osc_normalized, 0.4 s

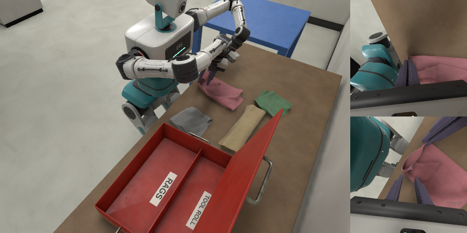R 268 59 72, -26 -2 -97, 86 44 -24, 37. L 239 188 40, -36 -42 -83, 93 -9 -36, 3. Base. Camera 704 -803 904, -38 53 -76, 81 59 1

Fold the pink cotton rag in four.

[0.067, -0.005, 0.001, 0.117, -0.135, 0.413, 0.38, -0.002, 0.009, 0.004, -0.240, -0.067, 0.069, 0.91, 0.000, 0.000, 0.000]
